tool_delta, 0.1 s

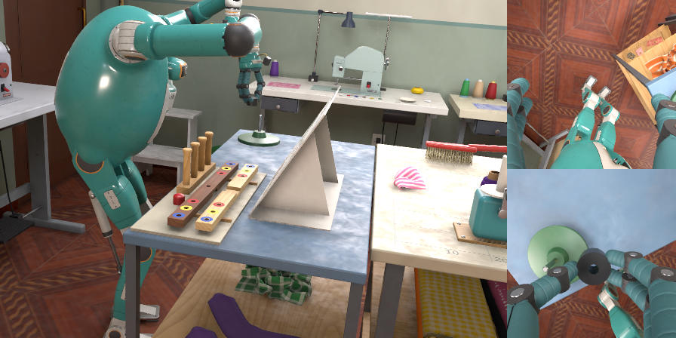R 21 337 1798, 12 98 -12, -63 -2 -78, 26, tips 0 -21 145, 12 23 146, -12 21 146. L -76 248 2231, 0 100 1, 64 1 -77, 126, tips 0 75 145, 12 -74 147, -12 -74 147. Base. Camera 1325, 2 31 95, 100 -7 0

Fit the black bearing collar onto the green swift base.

R497487495500500500485t500515495i500487496m500490497 L500500500 B500500500
